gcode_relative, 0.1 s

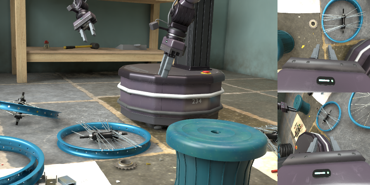R 380 -145 402, -3 71 -70, 62 -53 -57, 42. L 286 450 303, 24 -12 -96, -20 -98 7, 28. Camera 858 1514 456, -41 -90 -18, -91 41 4

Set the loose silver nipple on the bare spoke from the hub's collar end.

T1 G91 G1 X2.5 Y-3.6 Z2.5 A-0.8 B1.1 C-2.8 S42.4
T2 G91 G1 X5.9 Y5.1 Z1.8 A1.0 B1.8 C1.5 S27.7
